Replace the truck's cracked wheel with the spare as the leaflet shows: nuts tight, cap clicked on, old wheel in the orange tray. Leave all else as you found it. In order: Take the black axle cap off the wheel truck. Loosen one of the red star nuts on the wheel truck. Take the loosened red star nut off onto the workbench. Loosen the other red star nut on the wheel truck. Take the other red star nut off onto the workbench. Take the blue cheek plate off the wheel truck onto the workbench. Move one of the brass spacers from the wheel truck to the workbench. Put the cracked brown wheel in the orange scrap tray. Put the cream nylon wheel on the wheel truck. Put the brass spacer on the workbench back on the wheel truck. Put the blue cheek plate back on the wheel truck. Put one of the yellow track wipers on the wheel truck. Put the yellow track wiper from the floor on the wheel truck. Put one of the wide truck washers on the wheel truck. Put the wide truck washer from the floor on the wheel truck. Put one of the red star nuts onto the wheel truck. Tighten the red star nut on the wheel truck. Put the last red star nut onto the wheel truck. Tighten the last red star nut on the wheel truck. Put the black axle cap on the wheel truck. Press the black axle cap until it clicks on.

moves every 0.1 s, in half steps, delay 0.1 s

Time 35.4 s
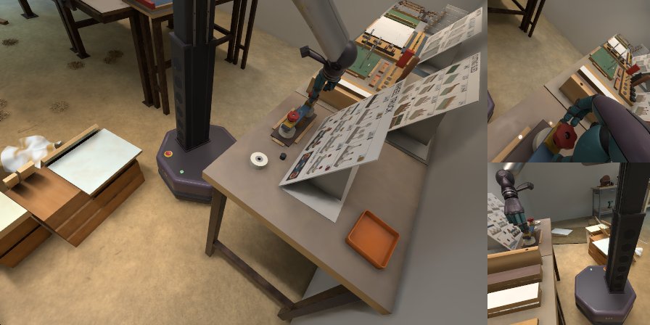C552 R587624432499600499550501587051t515514624i524580625m506579625r490540563l479539557e513515395

R499498506501648496500r500500502
R499498504501650496500r500500502
R498496500500652498500e624428567
R495498493498652500500
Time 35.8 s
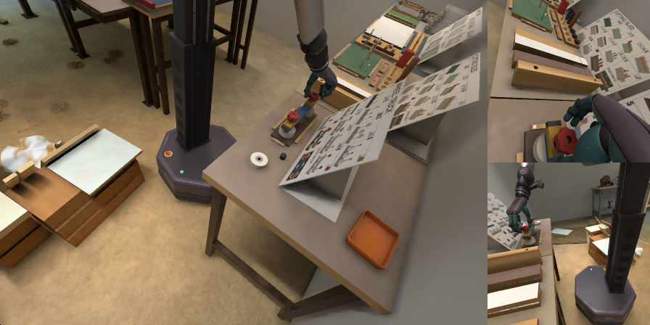C552 R588624434500600501598500518051t515514624i524579625m506579625r490540565l478539559e518499399

R491500493496652501500
R489502494495652503500e603520557
R488500496495652503500e586538549
R488500498497652504500e569552538
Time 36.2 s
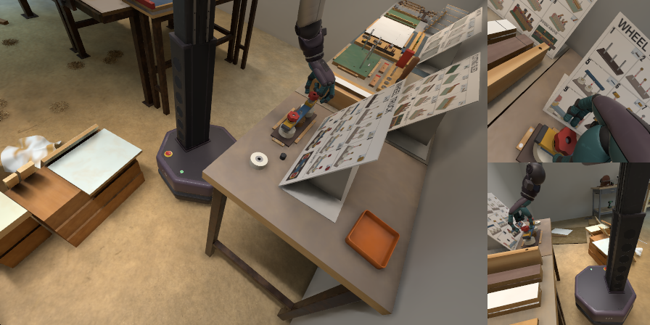C552 R588624432501600502576500435051t515514624i524579625m506579625r490540566l478539559e538496409

R490500501497652504500e560558533
R491500505497652504500e545564523
R491500505499652504500
R491500505499652504500
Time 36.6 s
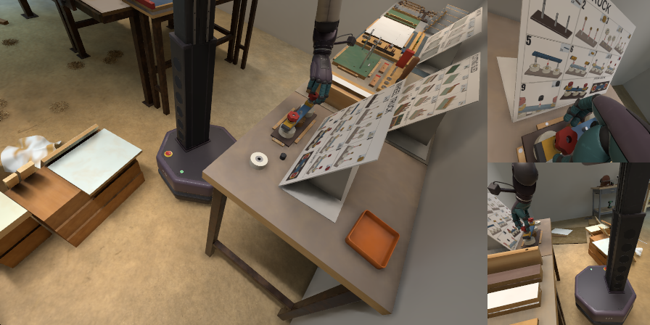C552 R588624432501600500497500400051t515514624i524579625m506579625r490540566l478539559e548505414

R491498505500652502500
R493498505500652502500
R493498505500652502500e486564486
R495498503502652502500
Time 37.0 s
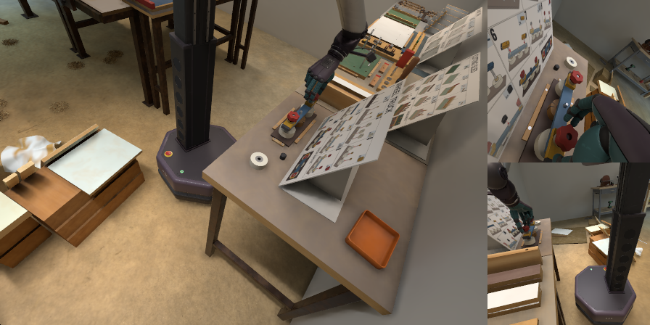C552 R587624432501600500421501439051t515514624i524579625m506579625r490540566l478539559e550515415

R496498501502652502500
R496500501502652500500
R496498501502650500500
R496498501502650500500
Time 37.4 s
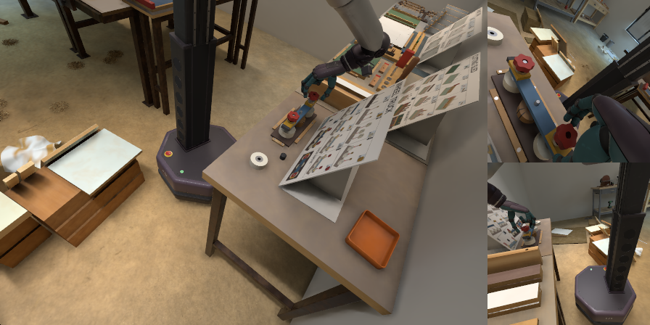C552 R587624433501600499403501524051t515514624i524579625m506579625r490540566l478539559e545525410

R496498499502650500500
R496498499502652500500
R496498501502652500500
R496496501502652500500
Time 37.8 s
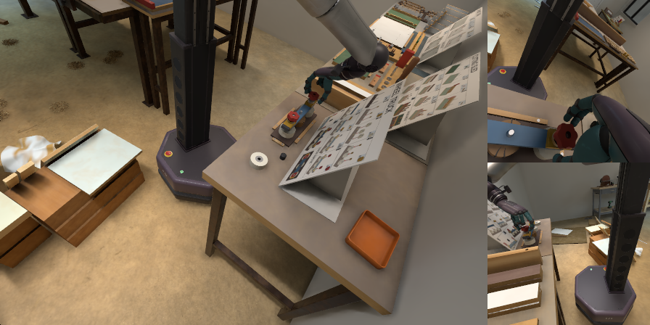C552 R587624432500600499457501590051t515514624i524579625m506579625r490540566l478539559e529529401

R496496501500650498500
R496496501500648498500
R495498503500646498500
R497498504502636498500
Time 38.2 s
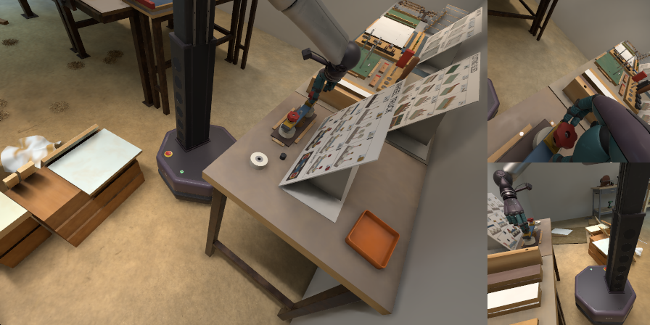C552 R587624432499600499542502591051t515514624i524579625m506579625r490540566l478539559e508526394

R497498508502624498500
R497498510503614496500
R497496506501606496500e669344585
R498494500498600498500
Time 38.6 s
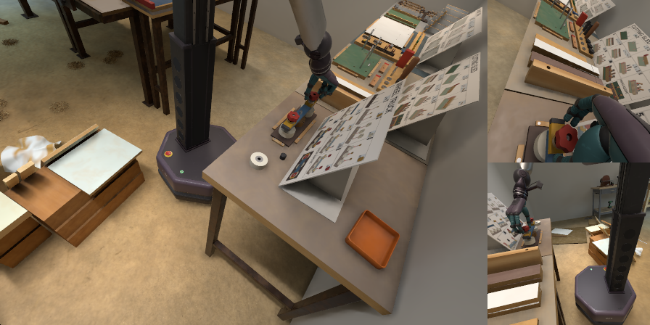C552 R587625433499600501592501539051t515514624i524579625m506579625r490540566l478539559e512506395

R495496493496592499500e650422607
R493496493496568499500e613452587
R493496495496538499500e567474556
R494498497e530490527
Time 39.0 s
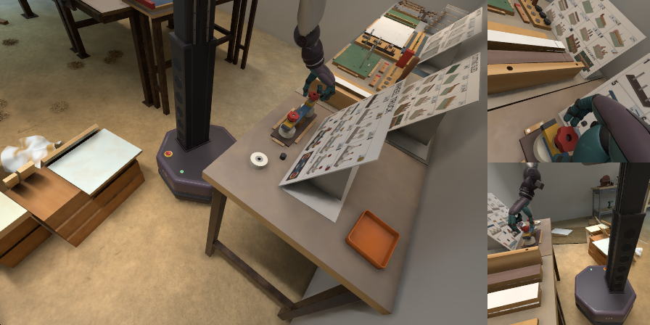C552 R587624433500600501600500491051t515514624i524579625m506579625r490540566l478539559e537490411

Re511496510
hold
hold
hold
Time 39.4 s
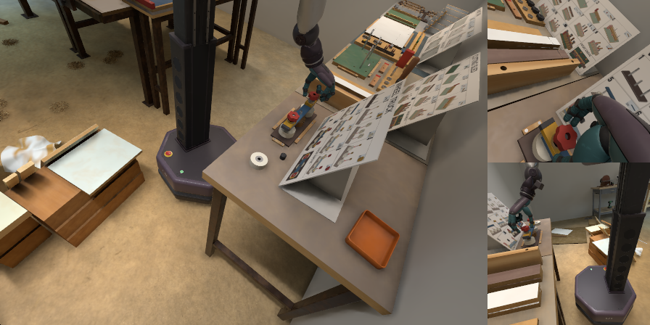C552 R587624432500600500599500488051t515514624i524579625m506579625r490540566l478539559e541488414

R498496502t500504500i500497500m500497500
Rt500512500i500488500m500488500
R496496501t500512500
Rt500511500i500489500m500489500
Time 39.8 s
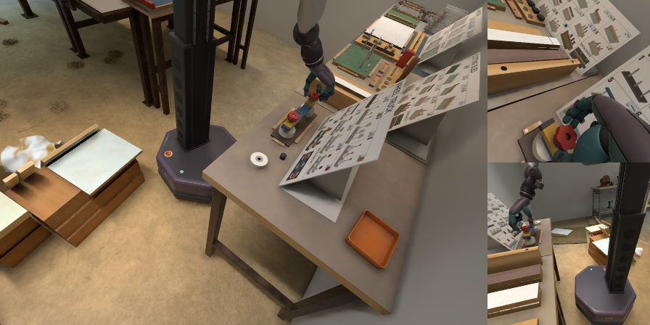C552 R587624433500600500599500488036t515521624i524572625m506572625r490540566l478539559e541488415

Rt500499500i500501500m500499500
Rt501507498i499497499m500496498r500500499
Rt501517496i498493498m499492497r500500497l501501498
R498500500500494500500t502523493i498489497m499488495
R498498502500460500500t502521494r500500497l501501497e440520451
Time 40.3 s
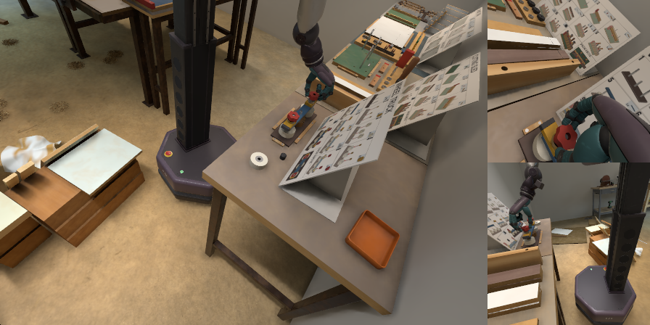C552 R587624433500600500599500488032t515523624i523569625m506570625r490540564l479540558e541488415

R499498504502422500500t502522494i499488497m500487496r500500497
R497498504502396500500t501522494l500500498
R496498499500392500500t502523494i500490498m500489497r500500497l500500498e294650385
R497496495498394498500e314676416
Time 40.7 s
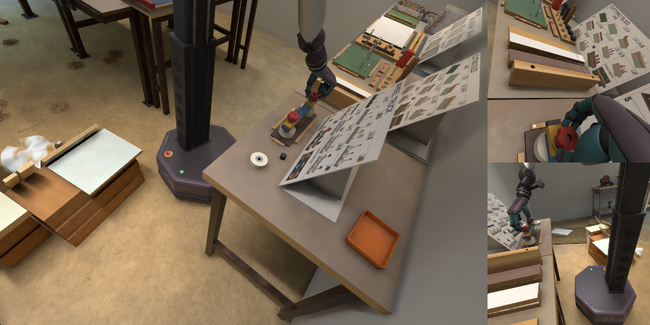C552 R587624433499600501595501531031t513522624i523567625m506569625r490540561l479540555e525494403

R497496493498388498500t504523494r500501497l500501498
R499496496500376498500
R498496498502362498500t502523494m500488496l500501498
R498496498504354501500i498489497r499501498l500501498
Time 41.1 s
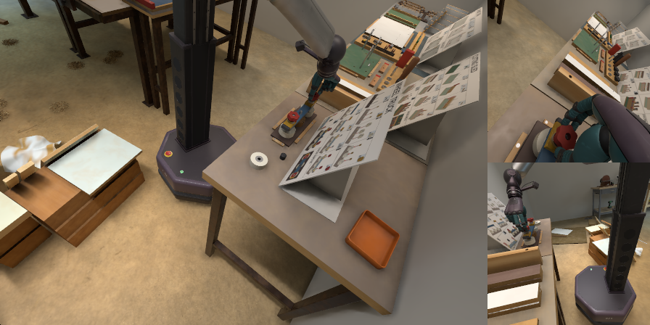C552 R586624433499600498554502584031t516523624i524568625m506569625r490541558l479541553e502521393

R500496500502350500500
R500496500502350500500
R500496502500348502500
R500496502500348502500
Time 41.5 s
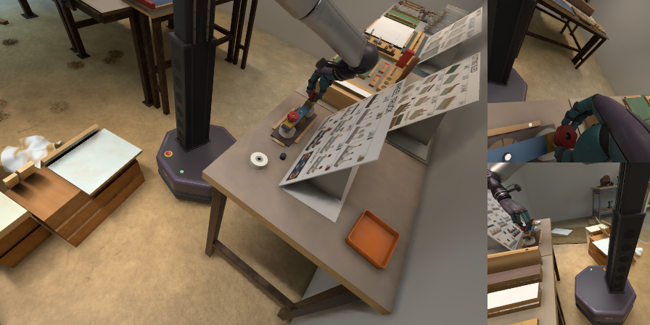C552 R586624432501600500470500595031t516524624i524569625m506570626r490542556l478542551e518531397

R500496502498348502500
R500496502500350502500t500522494r500501500
R500496502498348502500
R498496502498348502500
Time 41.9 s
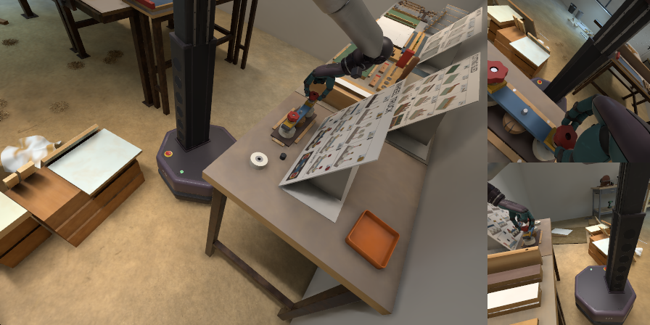C552 R586624432501600500407500537031t516523624i524569625m506569626r490542556l478542551e538528406

R498496502498348500500e551458536
R498496502500348500500
R498494502500350500500
R498494502498350502500
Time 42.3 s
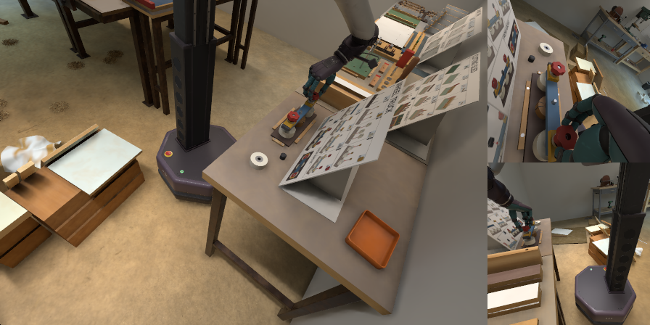C552 R587623432501600500413501450031t516523624i524568625m506569626r490543556l478542551e548521413

R498496502498350500500
R498494502498350500500e488432496
R498494500500350500500t499522493
R496494499500350500500
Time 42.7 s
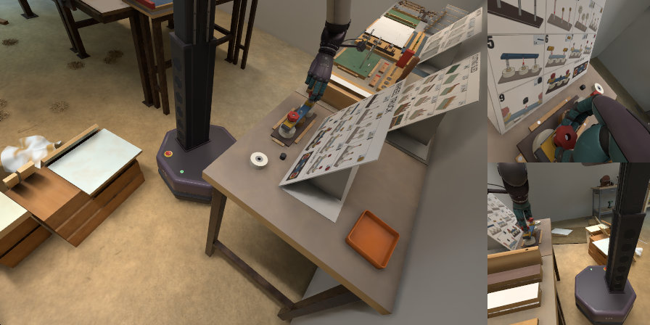C552 R587623432500600500484500401031t516523624i524568625m506569626r490543556l478542551e549510414

R496494499500350500500e453432477
R496494501500350500500
R496494501500350498500
R498492502500350498500e412460455
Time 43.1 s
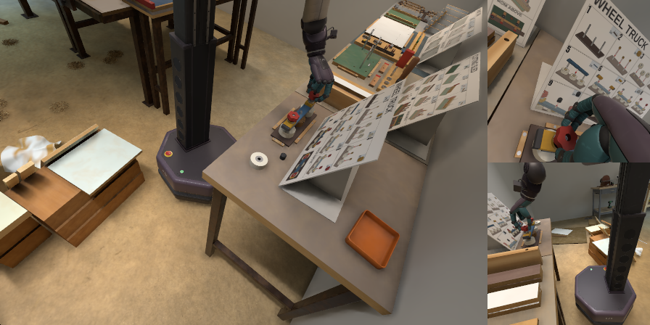C552 R587623433499600500566500425031t514522624i524567625m506569626r490543556l478542551e542499411

R498492502500348498500e393480444
R496492499500348498500
R496494499502348498500t502524494i499491498
R496494497500350500500e372582435
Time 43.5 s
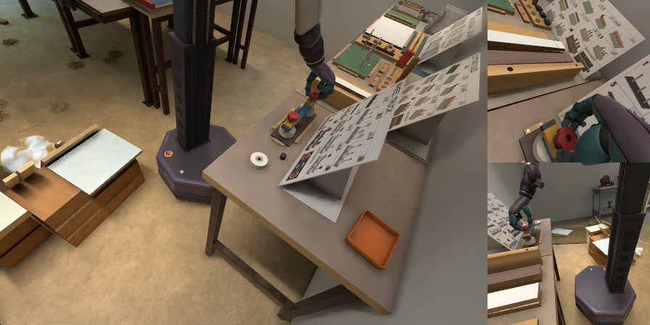C552 R587623433500600500600500505031t513522624i524566625m506568626r490543556l478542551e527495403

R497494493500350500500e400608449
R497492493500350498500
R499492494502350498500
R499494494502350500500
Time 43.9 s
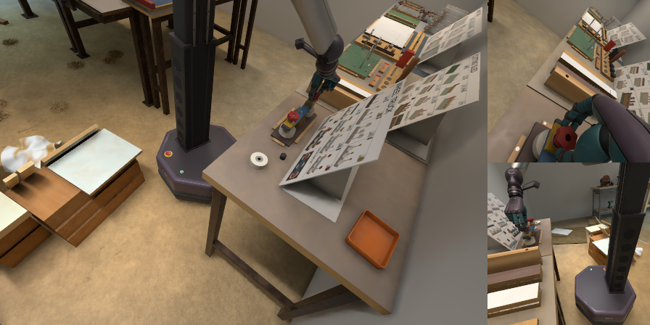C552 R586623433500600499558501581031t514522624i524567625m506569626r490543556l478542551e510510395

R501494496502350500500
R500492498502350500500
R502492500502352502500
R502492500500352502500t502522494i498489497m500487495
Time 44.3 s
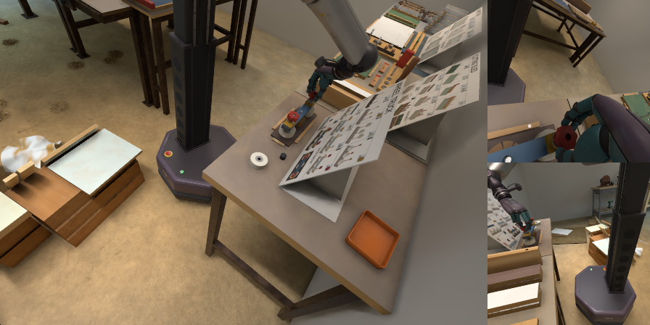C552 R586623433501600500473500596031t514523624i524568626m506570626r490543556l478542551e523520398

R502494500500378502500e593508554
R502496502500424502500
R500498502
hold
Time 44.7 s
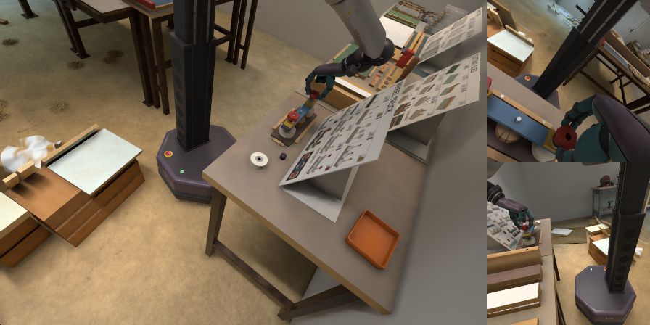C552 R586622432500600500421500561031t514523624i524568626m506569626r490543556l478542551e539521406

hold
hold
hold
R498492502
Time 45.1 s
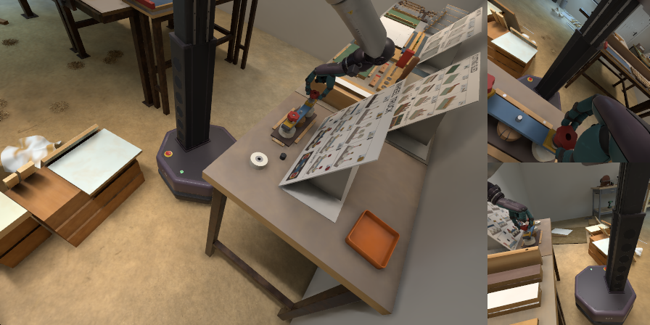C552 R586622432499600500420500560031t514523624i524568626m506569626r490543556l478542551e540521407

R498482502
R498466500
R498458500500504498500
R497460495500530498500
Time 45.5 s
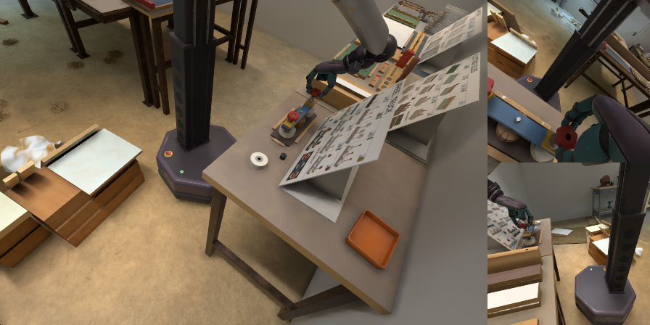C552 R587619432500600500420500560031t514523624i524568626m506569626r490543556l478542551e539520406

R492470487500562500500e444486468
R483476467500596500500t503523494e408492450
R476476446500616500500e377486444
R465476422500630500500e353480442
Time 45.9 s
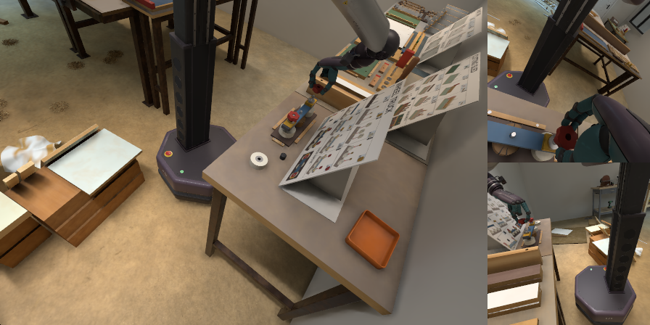C552 R585614429500600499448500585031t515523624i524568626m506569626r490543556l478542551e531516402

R458478403500634500500e337476452
R450480384500634498500
R446488373500630498500
R443490366500626498500
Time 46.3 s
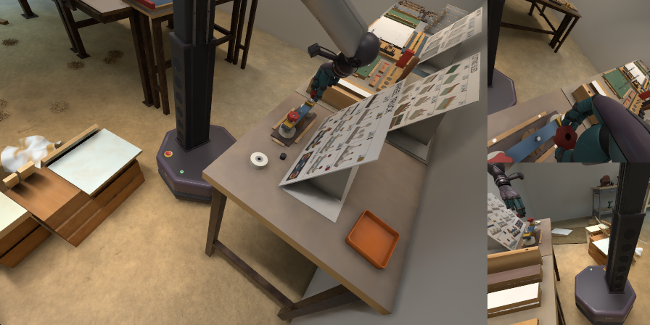C552 R578610413499600499523501597031t515523625i524568626m506569626r490543556l478542551e506512393

R441496364500620498500
R441500364500616498500
R443504364500612498500
R443510364500612500500
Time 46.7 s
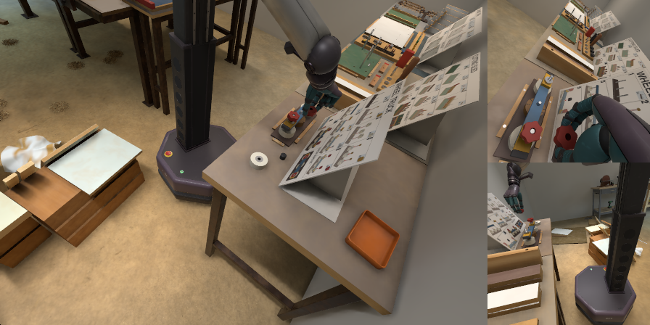C552 R569610390500600500581500559031t515523625i524568626m506569626r490543556l478542551e483507393

R443514364498612500500
R443522366498614500500
R444528369498616500500
R448538373498620500500
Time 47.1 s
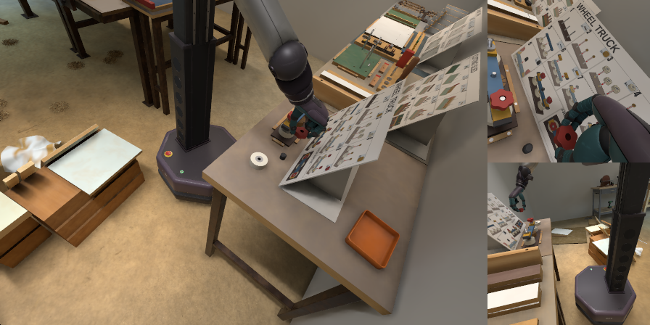C552 R559613366500600501600500495031t515523625i524568626m506569626r490543556l478542551e473503395

R449548377498626502500
R456560388498630502500
R460566401498630502500
R470568427495620503500
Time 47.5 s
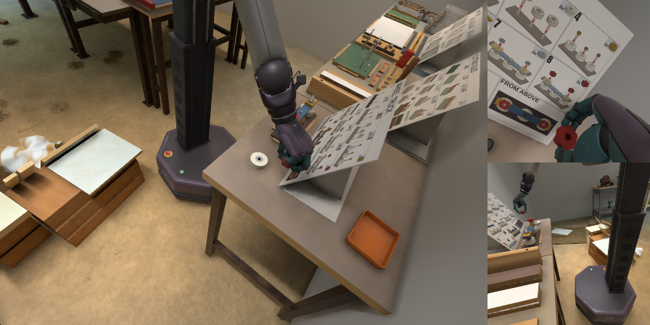C552 R550622346501600502570501429031t515523625i524568626m506569626r490543556l478542551e486498395

R479566448495606503500
R489564466495590503500
R497566479495566503500e668574553
R503566490495544503500e625580546
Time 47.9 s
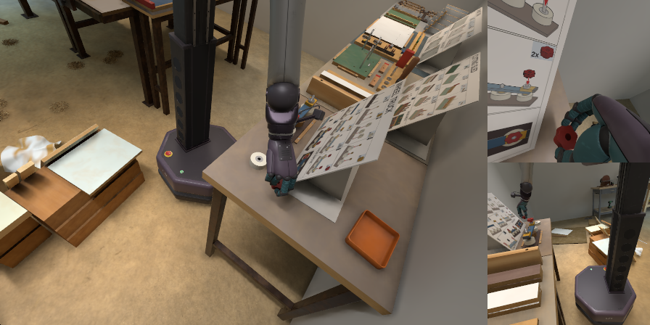C552 R545634337501600502516502401031t515523625i524568626m506569626r490543556l478542551e519502399

R504558499e576572531
R504544503498508502500
R501524504
R499510504
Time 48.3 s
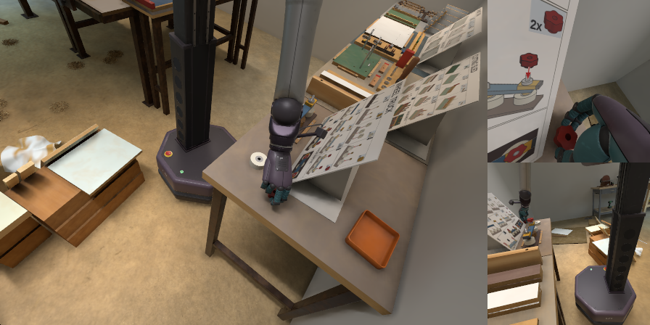C552 R546644336500600500501500400031t515523625i524568626m506569626r490543556l478542551e535513404

hold
hold
hold
hold
Re496500497
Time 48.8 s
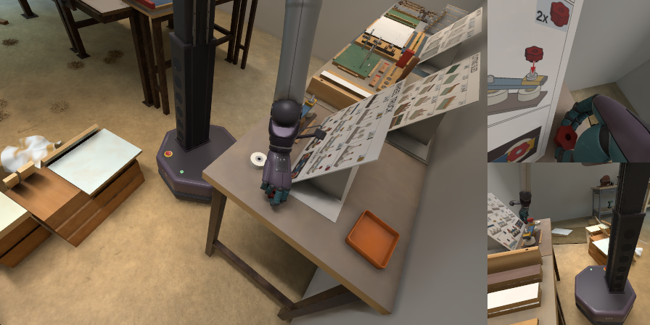C552 R546645336500600500502500400031t515523625i524568626m506569626r490543556l478542551e535515404

Re480500487
Re457494478
Re442496471
Re432500468
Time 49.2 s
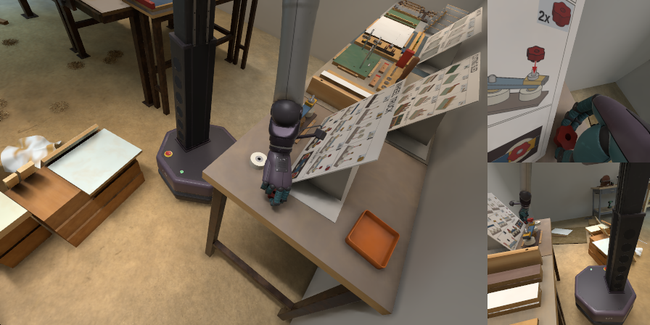C552 R546645336500600500502500400031t515523625i524568626m506569626r490543556l478542551e532514402

Re424506467
Re418512468
Re412520469
hold
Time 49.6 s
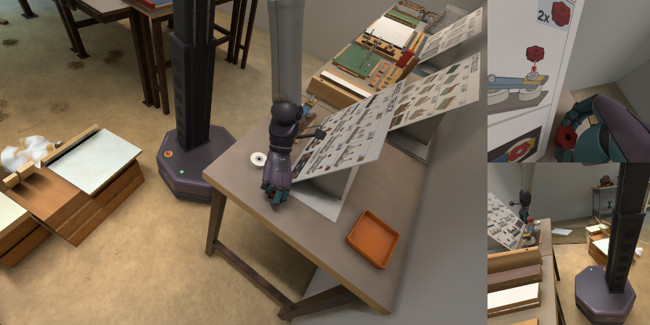C552 R546645336500600500502500400031t515523625i524568626m506569626r490543556l478542551e519514397

Re408532477
Rt501523493e400542481
Re391554484
Rt501515497i499493498m500492497e414548494
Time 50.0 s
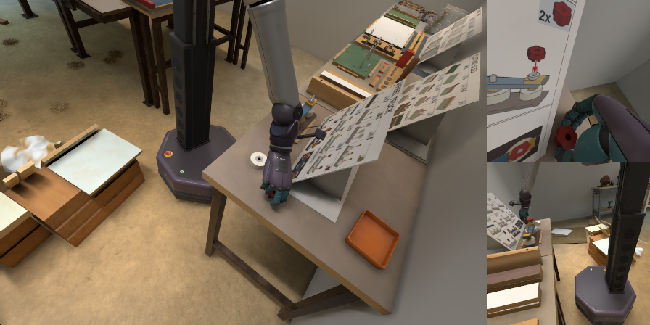C552 R546645336500600500502500400031t515523624i524568626m506569626r490543556l478542551e504519393

R500496500t500503500i500498500m500498500
Rt500498500i500502500m500501500
Rt501497500i500504500m500504500
Rt501495500i500508500m500507500r500500501l500500501
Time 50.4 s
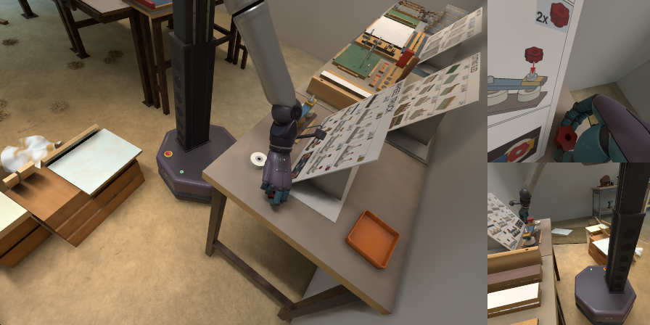C552 R546644336500600500502500400035t514520625i524569626m506571626r490543556l478542551e494525392

Rt501490500i500512500m500512500r500500503l501498503
Rt500493500i500509500m500508500r500499503l500499503
Rm500504499r500498506l500498505
Rt500500499r500498505l500499503
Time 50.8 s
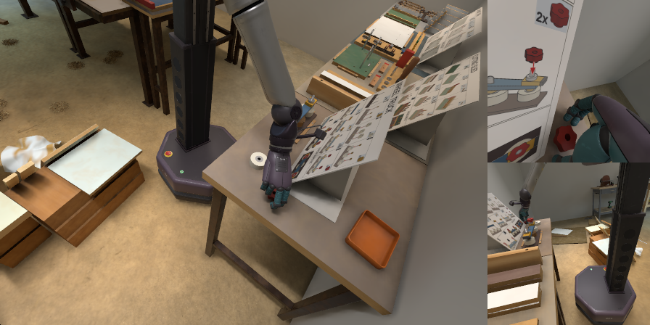C552 R546644336500600500502500400054t515512625i524581626m506581626r490542559l478541554e494525392

Rt500501500r500500504l500500503
Rr500500502l501500502
R500496502r500500502
R500494502
R500488502r500500501l500500501
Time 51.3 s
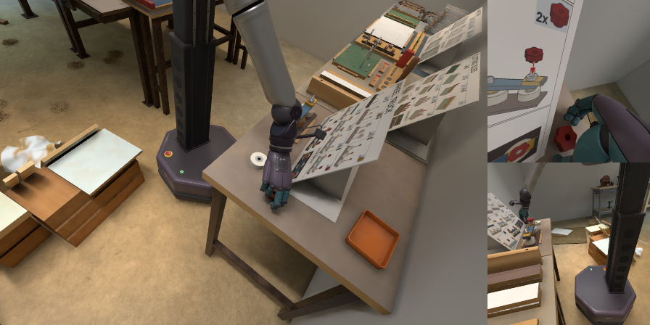C552 R546644336500600500502500400053t515513625i524581626m506581625r490541565l479540558e494525392

R498482502r500500501e492492499
R498470502
R499462504500508500500
R503452508500536500500
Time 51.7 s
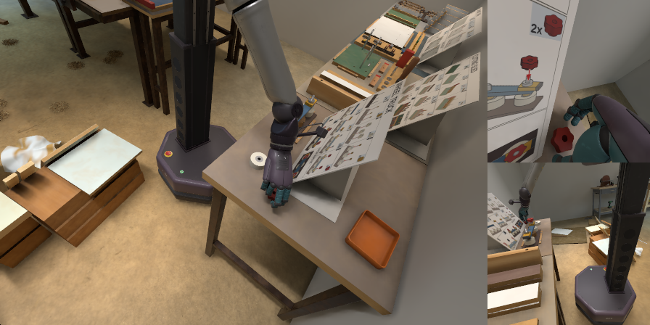C552 R546642336500600500502500400053t515513625i524581626m506581625r490540566l478540559e493523392

R504444515500568500500
R508438531500598500500e546484503
R511432550500616500500
R516434573502628500500
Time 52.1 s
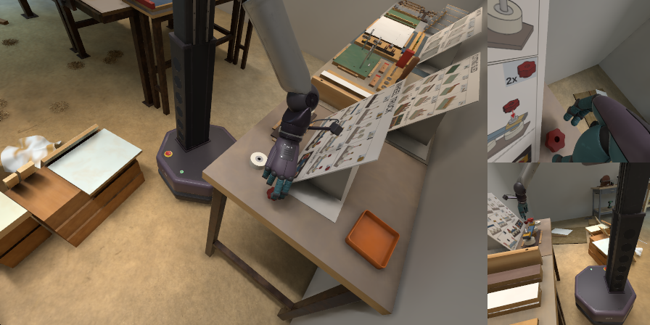C552 R546633338501600499470500405053t515513625i524581626m506581625r490540566l478540559e496518392

R519438590502632500500
R525444607502634502500
R525450617502632502500
R528456625504632503500
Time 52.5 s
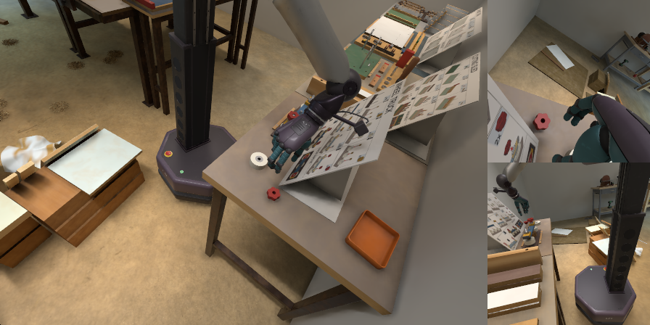C552 R550622351501600499413501451053t515513625i524581626m506581625r490540566l478540559e506518393

R528462627504632501500
R528470627504634501500
R526476625502634500500
R525482619502634500500e455532491
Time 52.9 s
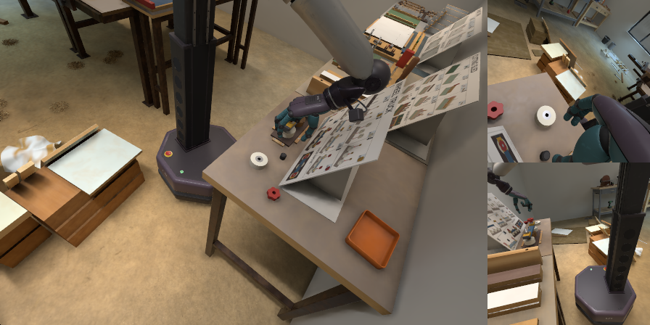C552 R555616372501600499404501526053t515513625i524581626m506581625r490540566l478540559e511521394

R524488613502634500500
R522496602504634501500
R518500587504632501500
R515506567504628499500
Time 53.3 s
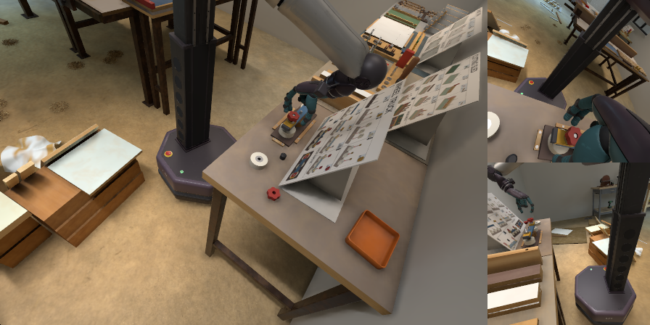C552 R560614390500600498450501586053t515513625i524581626m506581625r490540566l478540559e501525393

R509510548502616498500
R506512529502594498500
R502510516502566498500
R501506508500538498500
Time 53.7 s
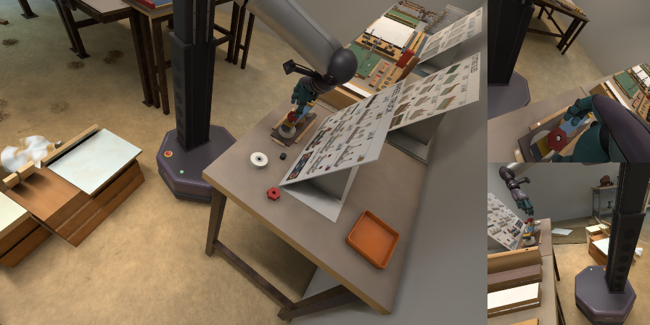C552 R562615400499600499516501599053t515513625i524581626m506581625r490540566l478540559e484527393

hold
hold
hold
hold
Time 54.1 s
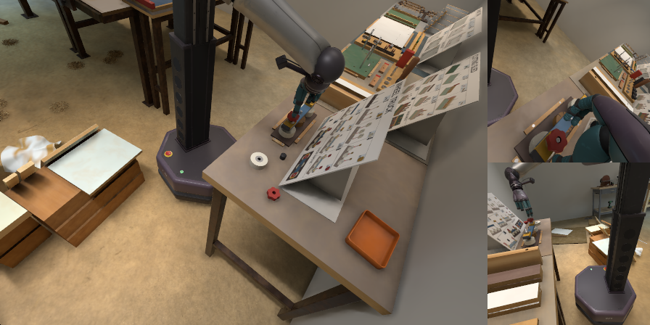C552 R562616400500600500532500595053t515513625i524581626m506581625r490540566l478540559e480527393

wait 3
R499500504
hold
hold
R500498502
hold
hold
R500510502
R502524500
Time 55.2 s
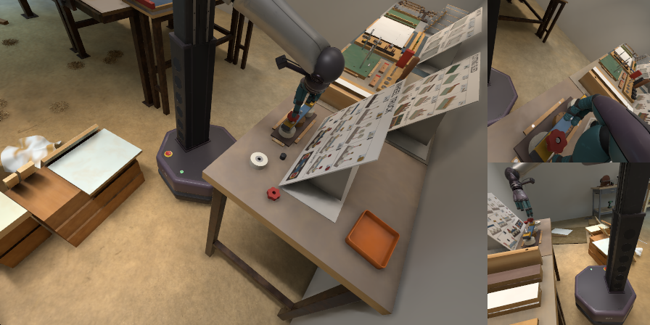C552 R562616401500600500532500595053t515513625i524581626m506581625r490540566l478540559e480527393

R502536500
R502538500
R500532502
R500524502
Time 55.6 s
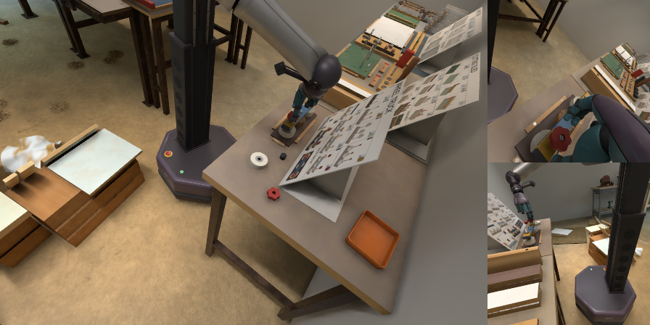C552 R563621401500600500532500595053t515513625i524581626m506581625r490540566l478540559e481530393

R500514502
hold
hold
hold
